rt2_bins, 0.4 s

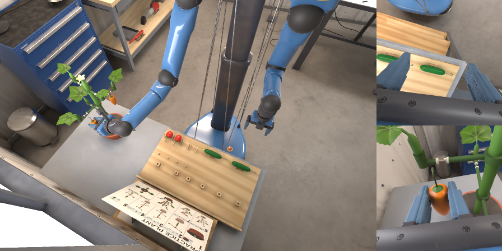R 544 -548 267, -5 -91 -41, -100 7 -3, 31. L 275 216 224, 0 0 -100, 0 100 0, 94. Base. Camera 859 90 1158, -45 -19 -87, -36 93 -2

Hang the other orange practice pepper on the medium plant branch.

0 117 99 124 100 136 94 255 128 128 128 128 128 128 1 128 128 128
